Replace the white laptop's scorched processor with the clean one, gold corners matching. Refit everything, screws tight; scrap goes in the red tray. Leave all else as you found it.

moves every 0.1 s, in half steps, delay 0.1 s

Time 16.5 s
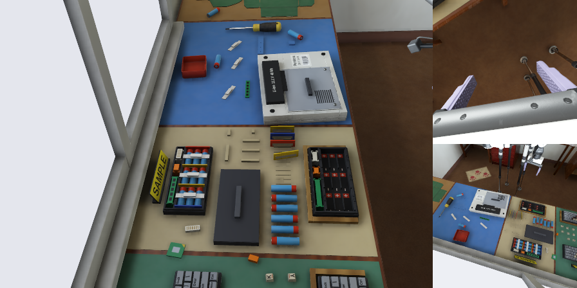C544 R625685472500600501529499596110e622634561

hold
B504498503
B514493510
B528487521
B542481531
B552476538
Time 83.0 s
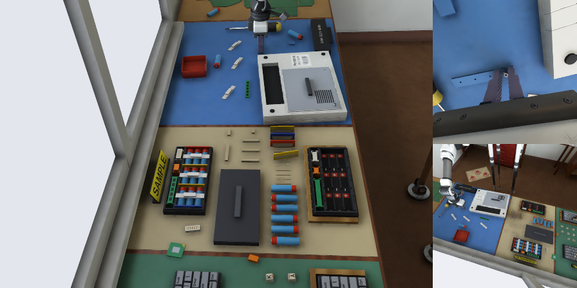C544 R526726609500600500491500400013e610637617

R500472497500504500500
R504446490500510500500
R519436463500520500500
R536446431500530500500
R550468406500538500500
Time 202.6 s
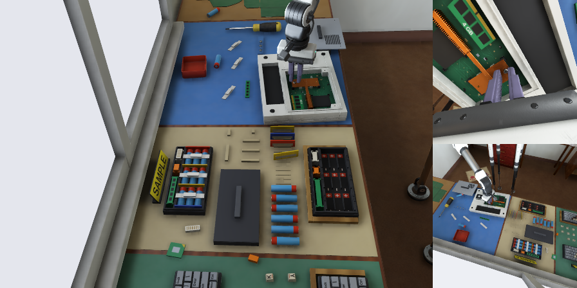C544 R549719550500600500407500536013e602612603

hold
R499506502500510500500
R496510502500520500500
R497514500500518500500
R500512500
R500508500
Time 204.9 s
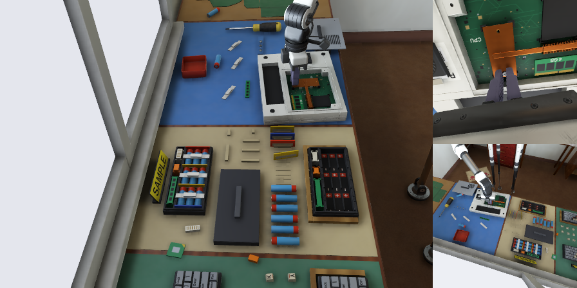C544 R549721550500600500530500404008e603622609

R499500502500368500500
R499500502500368500500
R499500502500370500500
R499500502502370501500
R499500502502368501500
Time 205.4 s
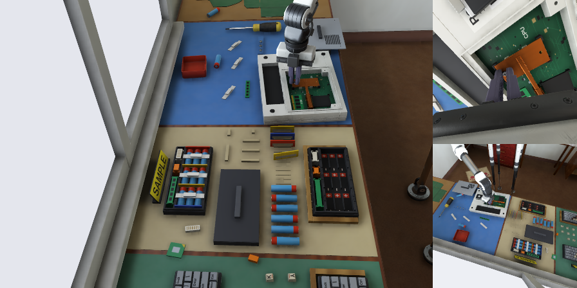C544 R549721550500600500599500485008e604625610

R499500502500368500500
R499500502500368500500
R499500502500370500500
R499500502502370501500
R499500502502368501500
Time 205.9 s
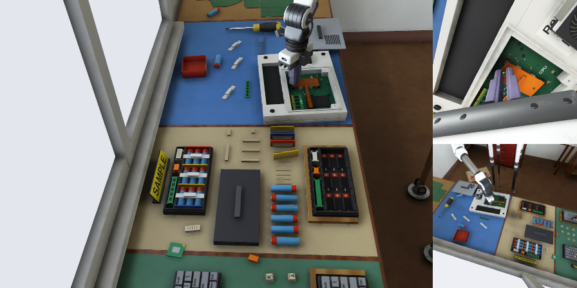C544 R549721550500600500556500583008e604627611

R499500502500368500500
R499500502500368500500
R499500502500370500500
R499500502502378501500
R499500502502418501500e503512505
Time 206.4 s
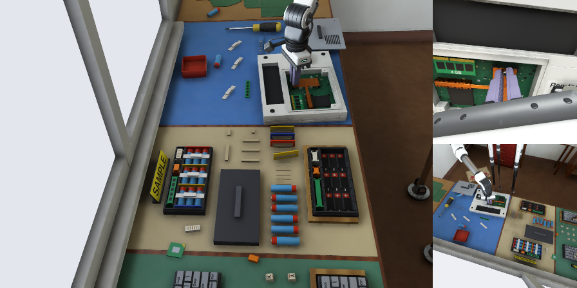C544 R549721550500600500451500587008e605629611

hold
R499500502500494500500
hold
hold
R499500502500500500510
R499500502500500500505
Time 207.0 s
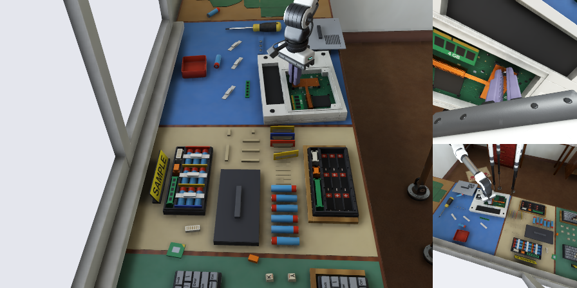C544 R549721550501600500437500578008e605630612

hold
hold
R500500500500528500500
R500498500500576500500
R500496500500614500500
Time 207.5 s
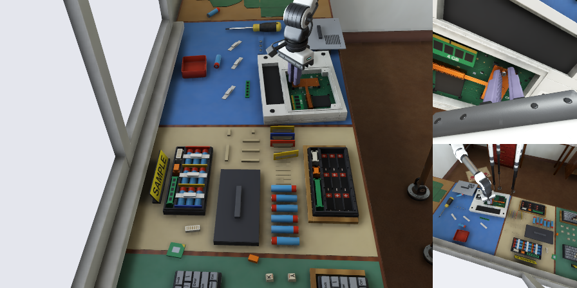C544 R549721550500600500455500589013e605630612

R501498498500628500500
R501498498500630500500
R500500500500630500500
R500500500500630500500
R500500500500630500500e498488496
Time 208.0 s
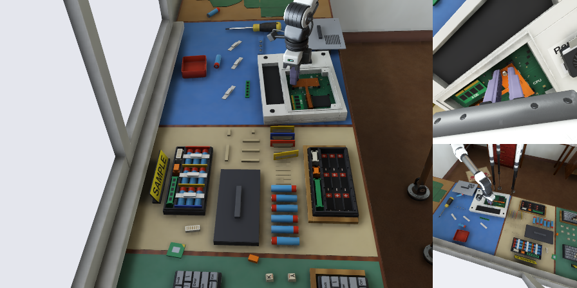C544 R549720550500600500560500580013e605628611

R500500500500630500500
R500500500500632500500
R500500500500632500500
R500500500500630500500
R500500500499630502500
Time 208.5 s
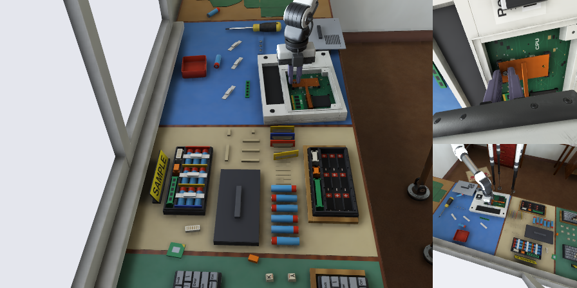C544 R549720550500600500598500481013e604626610

R500500500499630502500e497482492
R500500500500630500500
R500498500500630500500
R500500500500632500500
R500500500500632500500
